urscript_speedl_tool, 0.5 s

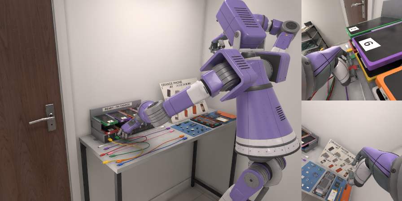R 432 97 1486, 0 100 0, -63 0 77, 11, tips 17 28 106, 17 66 108, 6 43 74, -10 40 66. L -145 563 1197, -22 93 28, 76 -2 65, 4, tips 21 -33 107, 22 -58 109, 7 -45 63, -11 -43 55. Base. Camera 1428, 0 27 96, 100 -1 0

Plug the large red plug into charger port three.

speedl(in_tool([0.000, 0.000, 0.000, 0.00, 0.00, 0.00]), a=5) # right
rq_move(224) # right
set_thumb([0.000, 0.000, 0.000]) # right
set_index([0.000, 0.000, 0.000]) # right
set_middle([0.000, 0.000, 0.000]) # right
set_ring([0.000, 0.000, 0.000]) # right
speedl(in_tool([0.006, 0.000, -0.005, 0.01, 0.08, -0.01]), a=5) # left
rq_move(255) # left
set_thumb([0.000, 0.000, 0.000]) # left
set_index([0.000, 0.000, 0.000]) # left
set_middle([0.000, 0.000, 0.000]) # left
set_ring([0.000, 0.000, 0.000]) # left
set_base([0.000, 0.000, 0.000])
